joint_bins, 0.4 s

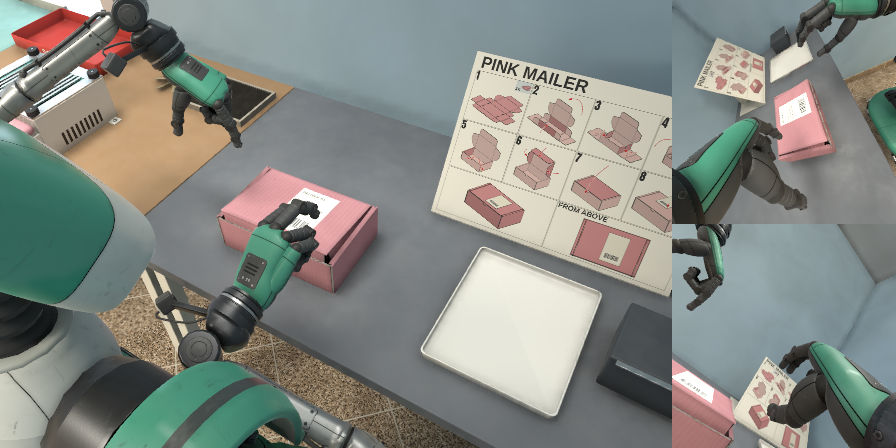R joints 46 35 -81 143 -60 -95 64, 419 -43 188, 89 -10 -45, 46 7 89, 55, tips 15 12 124, 23 82 125, 6 82 125, -10 40 66, -21 39 60. L joints 85 56 -53 96 100 -89 -32, 516 220 204, -4 11 -99, -33 94 11, 62, tips 15 6 124, 15 -99 125, 7 -43 74, -10 -40 66, -21 -39 60. Torso joints 195. Base. Camera -6 -403 783, 57 40 -72, 54 -84 -5

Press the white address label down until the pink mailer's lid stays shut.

128 127 128 128 128 128 127 146 128 128 128 128 128 128 128 128 128 128 128 128 128 128 128 137 89 104 141 107 128 157 166 128 128 128 128 128 128 128 128 128 128 128 128 128 128 128 128 128 128 128
